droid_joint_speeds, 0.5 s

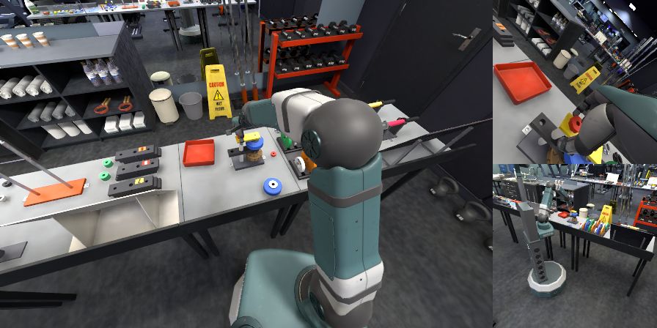R joints -31 26 100 17 0, 570 330 984, 0 0 -100, 85 52 0, 29, tips 15 17 124, 15 78 125, 6 43 74. Torso joints 599. Base. Head 11 53. Camera 13 188 1543, 60 12 -79, 19 -98 0

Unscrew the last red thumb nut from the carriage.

[0.08, -0.14, 0.22, -0.08, 0.00, 0.71, 0.000, 0.000, 0.000, 0.002, -0.004, 0.001, 0.000, 0.000, 0.000, 0.000, 0.000, 0.000, 0.002, 0.00, 0.00]
